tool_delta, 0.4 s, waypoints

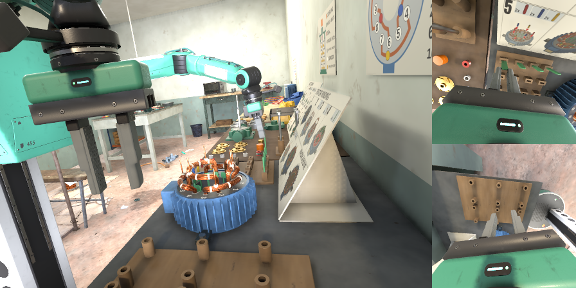R -125 89 264, 1 100 0, -100 1 -4, 32. L 145 201 899, 14 99 -3, -23 0 -97, 14. Base. Camera 1122, -3 23 97, 99 13 0

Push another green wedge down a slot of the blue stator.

R500501500 L501543425500500500486 B500500500
